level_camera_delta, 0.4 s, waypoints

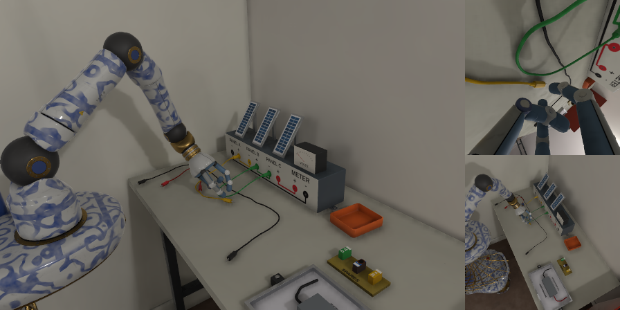R -68 543 963, 58 75 -33, 65 -66 -38, 31, tips 0 29 102, 18 10 147, -18 11 147. Base. Camera 579, -3 40 92, 100 7 0

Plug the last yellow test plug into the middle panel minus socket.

R497527499500499500500t500500499i500500501m500500501 B500500500
